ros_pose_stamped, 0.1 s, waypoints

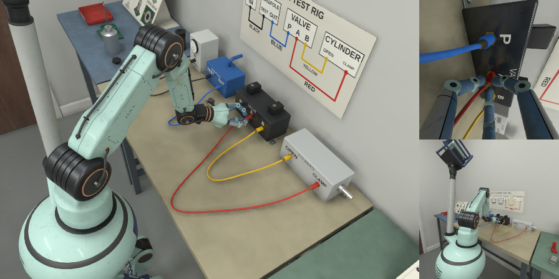R 587 196 52, 93 -12 -36, 25 -51 82, 15, tips 0 -17 146, 12 7 145, -14 8 146. Base. Camera 45 -589 924, 31 61 -73, 90 -43 2
pose: {position: {x: 0.5865, y: 0.1957, z: 0.0517}, orientation: {x: 0.734, y: 0.374, z: 0.466, w: 0.322}}
gripper: {position: 0.0149}
thumb: {thumb_x: 0.0000, thumb_y: -0.0166, thumb_z: 0.1458}
index: {index_x: 0.0120, index_y: 0.0071, index_z: 0.1451}
middle: {middle_x: -0.0136, middle_y: 0.0081, middle_z: 0.1460}
base: {forward: 0.0000, left: 0.0000, turn_left: 0.000}

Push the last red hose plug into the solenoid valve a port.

pose: {position: {x: 0.5858, y: 0.1957, z: 0.0512}, orientation: {x: 0.737, y: 0.375, z: 0.461, w: 0.323}}
gripper: {position: 0.0266}
thumb: {thumb_x: 0.0000, thumb_y: -0.0219, thumb_z: 0.1466}
index: {index_x: 0.0195, index_y: 0.0113, index_z: 0.1461}
middle: {middle_x: -0.0187, middle_y: 0.0108, middle_z: 0.1466}
base: {forward: 0.0004, left: 0.0001, turn_left: 0.000}
